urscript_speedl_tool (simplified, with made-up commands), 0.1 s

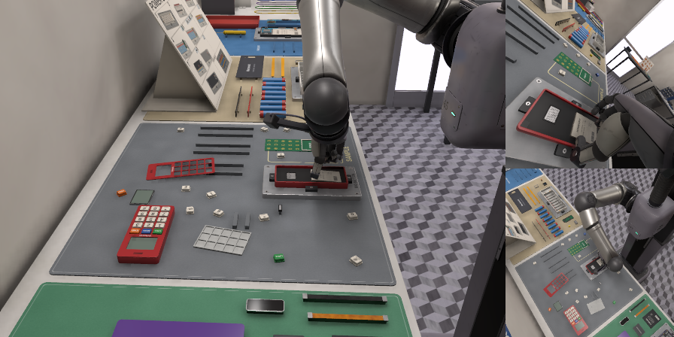R 122 442 755, -7 100 2, 40 1 92, 27, tips 13 11 91, 13 66 91, 5 37 62, -8 34 55. Base. Camera 473, 0 50 87, 100 1 0

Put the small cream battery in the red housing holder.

speedl(in_tool([0.014, -0.013, 0.004, -0.02, -0.08, 1.42]), a=5)
rq_move(189)
set_thumb([0.000, 0.000, 0.000])
set_index([0.001, -0.012, 0.000])
set_middle([-0.005, -0.002, -0.010])
set_ring([0.000, 0.000, 0.000])
set_base([0.000, 0.000, 0.00])
